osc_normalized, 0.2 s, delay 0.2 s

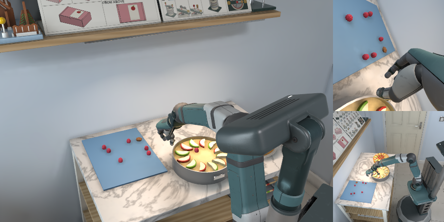R 586 -214 91, 1 -28 -96, 100 -3 2, 16, tips 15 25 125, 15 68 126, 7 43 74. Base. Camera -200 635 894, 59 -63 -50, -72 -69 1

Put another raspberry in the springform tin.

[0.123, 0.096, -0.062, -0.024, 0.000, 0.090, 0.66, 0.000, 0.000, 0.000, 0.000, 0.000, 0.000, 0.000, 0.000, 0.000, 0.000, 0.000, 0.000]
